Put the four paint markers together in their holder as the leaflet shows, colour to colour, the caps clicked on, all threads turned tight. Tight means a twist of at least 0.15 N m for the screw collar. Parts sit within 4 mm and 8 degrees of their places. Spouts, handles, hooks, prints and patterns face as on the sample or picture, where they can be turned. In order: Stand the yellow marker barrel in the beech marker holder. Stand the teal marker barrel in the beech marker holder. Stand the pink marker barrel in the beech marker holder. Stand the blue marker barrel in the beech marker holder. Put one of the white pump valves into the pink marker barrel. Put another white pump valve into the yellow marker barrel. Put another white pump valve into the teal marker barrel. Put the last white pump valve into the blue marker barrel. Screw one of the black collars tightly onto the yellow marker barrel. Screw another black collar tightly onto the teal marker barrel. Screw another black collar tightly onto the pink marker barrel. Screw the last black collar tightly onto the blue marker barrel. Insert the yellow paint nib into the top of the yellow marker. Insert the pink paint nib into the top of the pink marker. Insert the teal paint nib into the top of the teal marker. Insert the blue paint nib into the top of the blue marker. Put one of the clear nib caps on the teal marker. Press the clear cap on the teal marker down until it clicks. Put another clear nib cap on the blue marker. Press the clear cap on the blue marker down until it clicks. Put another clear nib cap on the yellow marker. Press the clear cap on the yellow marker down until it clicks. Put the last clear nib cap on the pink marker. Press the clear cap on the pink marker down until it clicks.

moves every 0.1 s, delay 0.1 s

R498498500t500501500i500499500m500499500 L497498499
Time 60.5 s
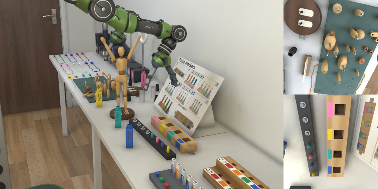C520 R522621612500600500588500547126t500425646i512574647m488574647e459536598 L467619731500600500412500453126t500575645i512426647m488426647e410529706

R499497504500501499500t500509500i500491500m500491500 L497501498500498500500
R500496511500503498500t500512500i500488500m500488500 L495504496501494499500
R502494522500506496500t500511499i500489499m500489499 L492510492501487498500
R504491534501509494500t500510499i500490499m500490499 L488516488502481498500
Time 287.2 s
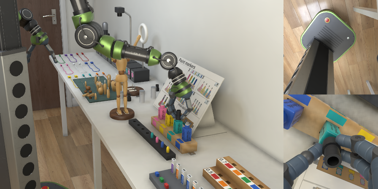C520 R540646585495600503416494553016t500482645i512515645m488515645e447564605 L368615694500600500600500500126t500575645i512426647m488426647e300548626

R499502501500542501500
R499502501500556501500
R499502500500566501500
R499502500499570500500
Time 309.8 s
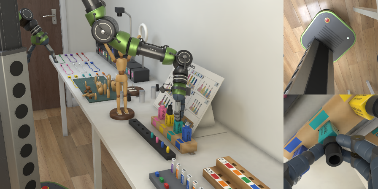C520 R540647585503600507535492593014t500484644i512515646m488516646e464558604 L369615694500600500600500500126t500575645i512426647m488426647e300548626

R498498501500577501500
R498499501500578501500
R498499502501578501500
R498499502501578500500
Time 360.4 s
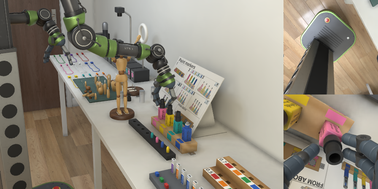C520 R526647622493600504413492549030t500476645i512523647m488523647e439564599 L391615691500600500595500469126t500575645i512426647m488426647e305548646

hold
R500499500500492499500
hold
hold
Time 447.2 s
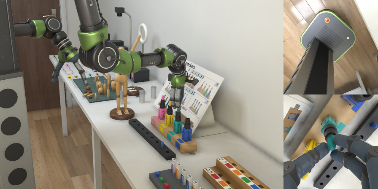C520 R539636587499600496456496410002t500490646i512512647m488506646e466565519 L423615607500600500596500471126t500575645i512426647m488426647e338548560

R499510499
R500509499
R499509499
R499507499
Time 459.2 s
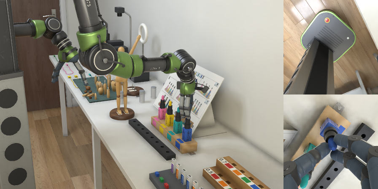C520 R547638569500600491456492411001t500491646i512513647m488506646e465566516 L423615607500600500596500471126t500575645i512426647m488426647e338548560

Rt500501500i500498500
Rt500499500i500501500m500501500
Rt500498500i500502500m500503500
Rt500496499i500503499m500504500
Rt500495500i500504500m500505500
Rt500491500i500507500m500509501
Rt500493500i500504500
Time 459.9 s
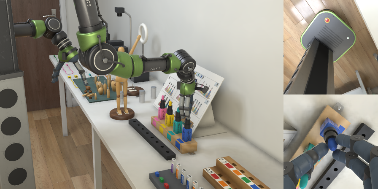C520 R547638569500600491456492411010t500486646i512517647m488511646e465566516 L423615607500600500596500471126t500575645i512426647m488426647e338548560

Rt500496500i500500499
Rm500503500
hold
Ri500499500
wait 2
R499492500t500492500i500508500m500509500
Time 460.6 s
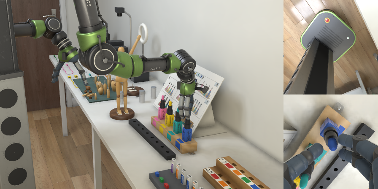C520 R547638569500600491456492411020t500481646i512518646m488518647e465566516 L423615607500600500596500471126t500575645i512426647m488426647e338548560

R499484500500499500500t500488500i500512500m500513500
R499471500500496499500t500489500i500511500m500511500
R499461501500491497500
R499450502500484493500
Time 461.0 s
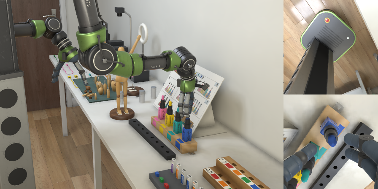C520 R547634569501600491457492410040t500471646i512528646m488528647e464566515 L423615607500600500596500471126t500575645i512426647m488426647e338548560

R499442504500477490500
R498436506500472487500
R498434507500469486500
R498434508500467484500
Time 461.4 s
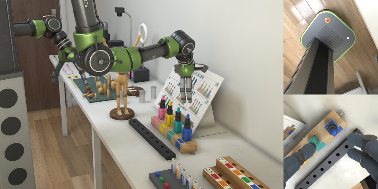C520 R547617570512599492477495403045t500468646i512530647m488531647e462566514 L423615607500600500596500471126t500575645i512426647m488426647e338548560

R498434509500466483500
R498435509500466482500
R497437508500468481500
R498443506500471482500
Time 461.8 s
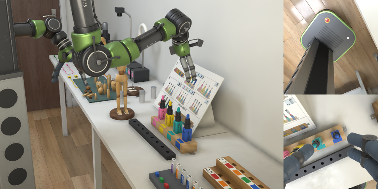C520 R547595573532595501513496401045t500468646i512530647m488531647e460567513 L423615607500600500596500471126t500575645i512426647m488426647e338548560

R498452505500476483500
R499465504500482487500
R499476503500488491500
R499487501500493495500
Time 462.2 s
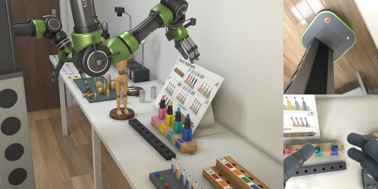C520 R547579575548587512540491409045t500468646i512530647m488531647e460567513 L423615607500600500596500471126t500575645i512426647m488426647e338548560

R499493500
hold
hold
hold
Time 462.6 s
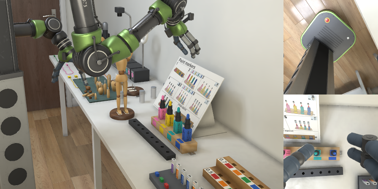C520 R547575576551585515545489411045t500468646i512530647m488531647e461567513 L423615607500600500596500471126t500575645i512426647m488426647e338548560

B500502500
B502507500
B505514500
B507522500
B509531500
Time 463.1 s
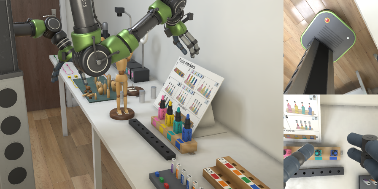C520 R546575577551585516545489411045t500468646i512530647m488531647e460567516 L422615608499600500596501471126t500575645i512426647m488426647e336548563

B511538500
B514545500
B516550499
B517556499
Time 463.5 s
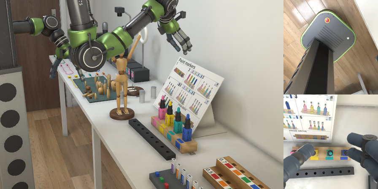C520 R540575593551585515545489411045t500468646i512530647m488531647e454567530 L416615623500600500596500471126t500575645i512426647m488426647e331548577

B518560500
B519564500
B521567500
B522570500
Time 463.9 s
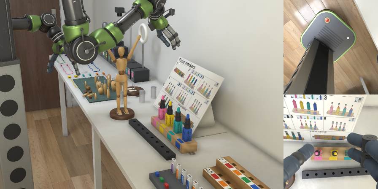C520 R531575616551585515545489411045t500468646i512530647m488531647e444567554 L407615647499600500596501471126t500575645i512426647m488426647e321548601

B522571500
B522572499
B521571499
B521570500
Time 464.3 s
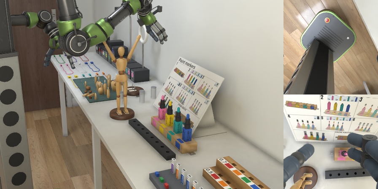C520 R520575645551585515545489411045t500468646i512530647m488531647e433567583 L396615676500600500596500471126t500575645i512426647m488426647e310548630

B520567500
B520564500
B519560499
B517556500
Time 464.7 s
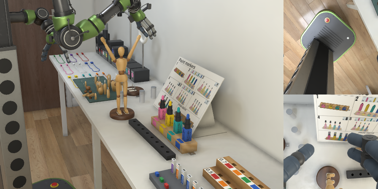C520 R507575676551585515545489411045t500468646i512530647m488531647e420567616 L384615707500600500596500471126t500575645i512426647m488426647e297548664

B515550500
B513544500
B512537499
B509531500
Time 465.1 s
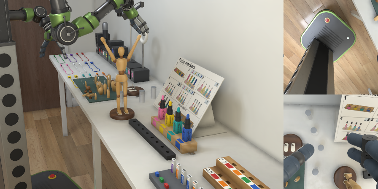C520 R501575694551585515545489411045t500468646i512530647m488531647e414567631 L377615725500600500596500471126t500575645i512426647m488426647e292548678

B507523500
B504515500
B502507500
hold
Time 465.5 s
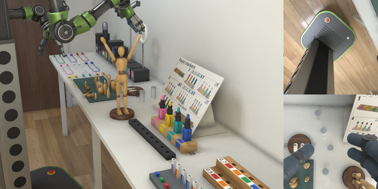C520 R496575704551585515545489411045t500468646i512530647m488531647e410567641 L373615735500600500596500471126t500575645i512426647m488426647e287548689

hold
hold
hold
hold
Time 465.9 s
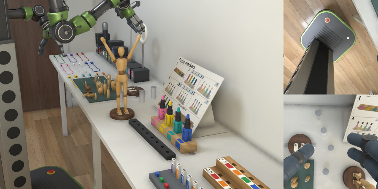C520 R497575703551585515545489411045t500468646i512530647m488531647e410567641 L373615734500600500596500471126t500575645i512426647m488426647e287548689

hold
hold
hold
hold
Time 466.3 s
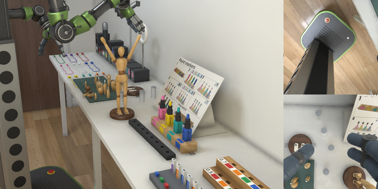C520 R497575704551585515545489411045t500468646i512530647m488531647e410567641 L373615735500600500596500471126t500575645i512426647m488426647e287548689

R499504499498496500500
R498509500496492499500
R497517502492486499500
R496524502489480498500
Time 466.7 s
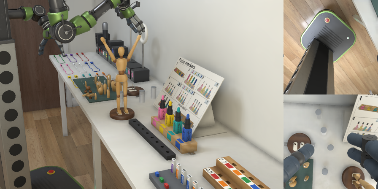C520 R496576704551585515548487413045t500468646i512530647m488531647e410567641 L373615735500600500596500471126t500575645i512426647m488426647e287548689

R495531503486474497500
R495536503485469496500
R495538503484466495500
R495539502484465495500
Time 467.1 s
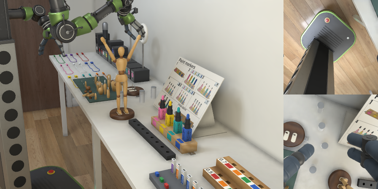C520 R495587705549586517570473434045t500468646i512530647m488531647e412566643 L373615735500600500596500471126t500575645i512426647m488426647e287548689

R495538501484465494500
R495537501485465494500
R496535501486465494500
R497533501486465494500
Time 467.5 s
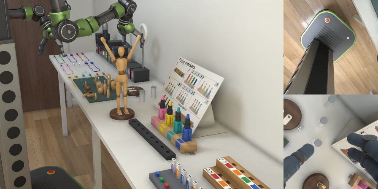C520 R494598705548586520585460467045t500468646i512530647m488531647e413566643 L373615735500600500596500471126t500575645i512426647m488426647e287548689

R498532500487464494500
R499531499487464494500
R500530499487464494500
R500528499488464494500
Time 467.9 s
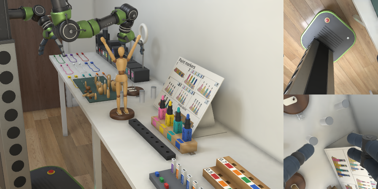C520 R494609706544586526587452508045t500468646i512530647m488531647e414566645 L373615735500600500596500471126t500575645i512426647m488426647e287548689

R501526498488464495500
R502524498488464495500
R503523497488464496500
R503522498488463496500
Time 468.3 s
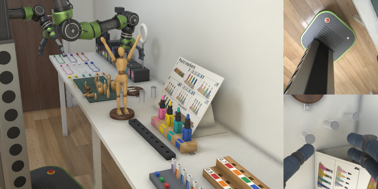C520 R494618705538587531573451548045t500468646i512530647m488531647e416565647 L373615735500600500596500471126t500575645i512426647m488426647e287548689

R503521497489463496500
R504519497489463496500
R504517496489464497500
R505516497489464497500
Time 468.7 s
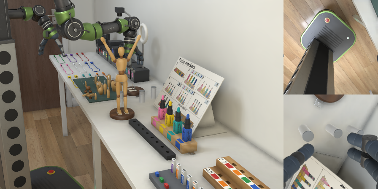C520 R495625705529590533544457578045t500468646i512530647m488531647e418565648 L373615735500600500596500471126t500575645i512426647m488426647e287548689

R505515496489464498500
R506514497489463498500
R506513496490463498500
R506512496490463498500
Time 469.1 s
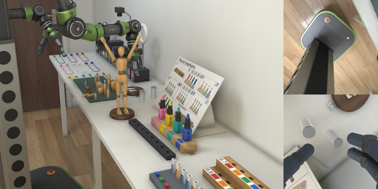C520 R497631704517593532508467594045t500468646i512530647m488531647e420564651 L373615735500600500596500471126t500575645i512426647m488426647e287548689

R506511496490463498500
R506510496490463498500
R505510496490463499500
R505510496490464499500
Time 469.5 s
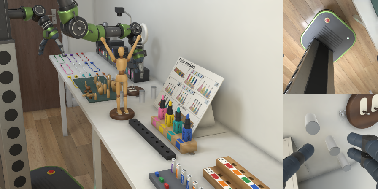C520 R499635703507596526468477592045t500468646i512530647m488531647e422563652 L373615735500600500596500471126t500575645i512426647m488426647e287548689

R505510497490464499500
R506511497490463499500
R506513497490463499500
R505516497490464499500
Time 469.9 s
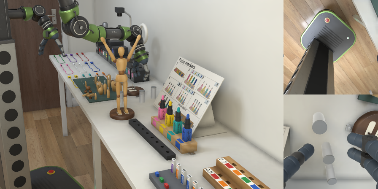C520 R501638701498599516433487573045t500468646i512530647m488531647e423563653 L373615735500600500596500471126t500575645i512426647m488426647e287548689

R504519498491467499500
R503522498493471499500
R501523498495480499500
R500522499498488499500
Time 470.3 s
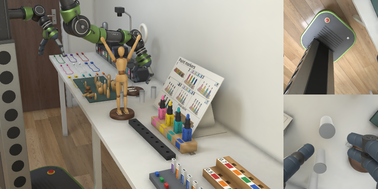C520 R502644701495600504410493544045t500468646i512530647m488531647e425562655 L373615735500600500596500471126t500575645i512426647m488426647e287548689

R499515499
R499508500
hold
hold
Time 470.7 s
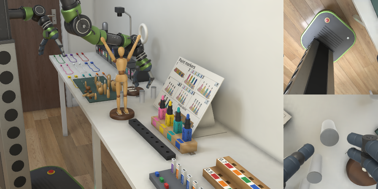C520 R503650700495600502406495534045t500468646i512530647m488531647e426562655 L373615735500600500596500471126t500575645i512426647m488426647e287548689

hold
R500501498
R500502497
R501504496
R501505496
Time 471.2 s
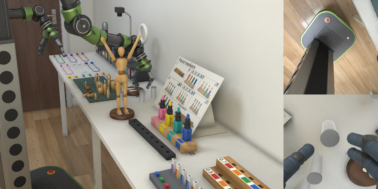C520 R503651700495600502406495534045t500468646i512530647m488531647e426562655 L373615735500600500596500471126t500575645i512426647m488426647e287548689

R500506497
R500506498
R499508499
R499509499
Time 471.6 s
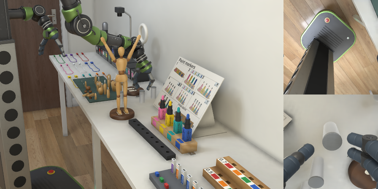C520 R503653699495600502406495534045t500468646i512530647m488531647e427561656 L373615735500600500596500471126t500575645i512426647m488426647e287548689

R499512500500501500500
R499513500
R499513500
R499512500500500500500
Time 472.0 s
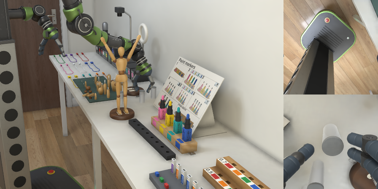C520 R503657699495600502406495535045t500468646i512530647m488531647e428560657 L373615735500600500596500471126t500575645i512426647m488426647e287548689

R499510499
R499507500
hold
hold
